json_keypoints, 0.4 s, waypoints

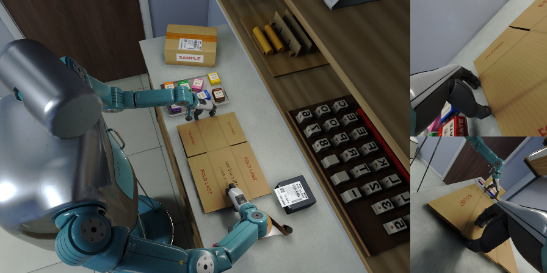R 484 -144 30, 0 22 -98, 1 98 22, 41, tips 16 17 124, 21 71 125, 4 75 125. L 511 279 14, 0 2 -100, -100 -7 0, 57, tips 13 -11 124, 20 -83 125, 4 -83 125. Base. Camera 229 -423 1161, 19 45 -87, 95 -32 4
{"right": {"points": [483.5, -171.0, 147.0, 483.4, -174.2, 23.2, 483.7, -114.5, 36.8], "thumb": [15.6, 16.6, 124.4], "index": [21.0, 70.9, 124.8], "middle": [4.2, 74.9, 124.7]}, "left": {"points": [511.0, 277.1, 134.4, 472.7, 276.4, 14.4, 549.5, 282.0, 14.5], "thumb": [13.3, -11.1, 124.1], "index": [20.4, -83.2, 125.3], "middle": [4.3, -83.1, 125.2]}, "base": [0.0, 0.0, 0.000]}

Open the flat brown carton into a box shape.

{"right": {"points": [482.0, -161.5, 181.6, 481.9, -161.0, 58.3, 482.1, -105.6, 71.7], "thumb": [15.3, 16.6, 124.6], "index": [21.1, 78.0, 125.2], "middle": [4.2, 77.6, 125.1]}, "left": {"points": [511.2, 278.3, 133.2, 472.1, 273.8, 13.2, 550.3, 279.6, 13.2], "thumb": [16.5, -10.1, 125.1], "index": [21.0, -83.5, 125.4], "middle": [4.3, -82.3, 125.2]}, "base": [-0.1, 0.0, 0.000]}
